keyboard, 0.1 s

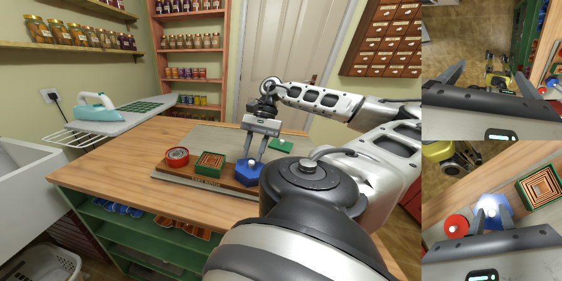R 130 261 362, -26 89 -38, -83 0 56, 32. L -367 -70 -70, 0 100 0, 51 0 86, 110. Base. Head -59 30. Camera 386, 0 49 87, 100 0 0

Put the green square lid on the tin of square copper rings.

R> a11 w5 i2 q3 z38
